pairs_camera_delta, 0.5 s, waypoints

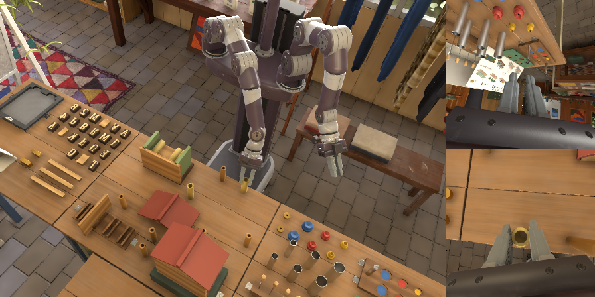R 96 139 1476, -18 90 39, -97 -23 9, 28. L 427 92 1309, 21 97 9, 95 -22 23, 14. Base. Camera 1352, 6 -60 -80

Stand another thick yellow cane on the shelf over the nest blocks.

R: position x=-13 y=-69 z=-68 rotation rx=+0.5 ry=-14.8 rz=-1.3 grip=-9 | L: position x=+0 y=-1 z=+0
